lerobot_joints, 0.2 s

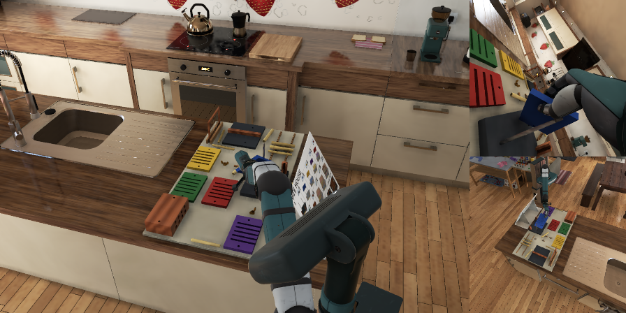R joints 51 53 76 -18 -23, 565 -618 160, 17 -57 -80, 76 -44 47, 7, tips 16 36 124, 21 58 125, 4 58 126. Torso joints 720. Base. Camera -142 573 1227, 43 -68 -59, -85 -52 -2
{"j1.pos": 50.8, "j2.pos": 52.6, "j3.pos": 75.8, "j4.pos": -17.6, "j5.pos": -22.7, "grip.pos": 8, "thumb_x.pos": 15.5, "thumb_y.pos": 35.8, "thumb_z.pos": 124.2, "index_x.pos": 21.2, "index_y.pos": 57.8, "index_z.pos": 125.4, "middle_x.pos": 3.9, "middle_y.pos": 58.5, "middle_z.pos": 125.6, "t1.pos": 720.4, "forward.pos": 0.0, "left.pos": 0.0, "turn_left.pos": 0.0}

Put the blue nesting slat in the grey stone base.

{"j1.pos": 50.8, "j2.pos": 52.6, "j3.pos": 75.8, "j4.pos": -17.6, "j5.pos": -22.7, "grip.pos": 0, "thumb_x.pos": 18.4, "thumb_y.pos": 61.1, "thumb_z.pos": 113.4, "index_x.pos": 20.2, "index_y.pos": 41.8, "index_z.pos": 118.6, "middle_x.pos": 4.3, "middle_y.pos": 49.3, "middle_z.pos": 121.2, "t1.pos": 720.4, "forward.pos": -0.1, "left.pos": 0.0, "turn_left.pos": 0.0}
